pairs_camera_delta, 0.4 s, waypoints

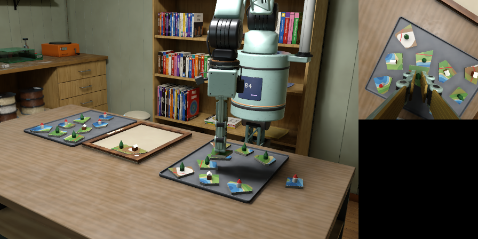R 131 76 1131, -1 96 29, 21 -28 94, 14. Camera 1298, 2 -96 -29

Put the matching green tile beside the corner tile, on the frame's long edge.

position x=-53 y=-11 z=+31 rotation rx=+0.7 ry=-32.9 rz=-9.4 grip=-14
